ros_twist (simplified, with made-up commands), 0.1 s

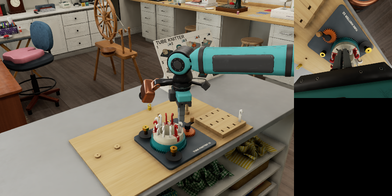R 528 220 134, 0 1 -100, -84 55 0, 4. Camera -82 839 674, 71 -54 -46, -62 -78 -5

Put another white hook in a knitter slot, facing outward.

twist: {linear: {x: 0.001, y: -0.001, z: -0.023}, angular: {x: 0.00, y: 0.00, z: 0.00}}
gripper: {position: 0.000}
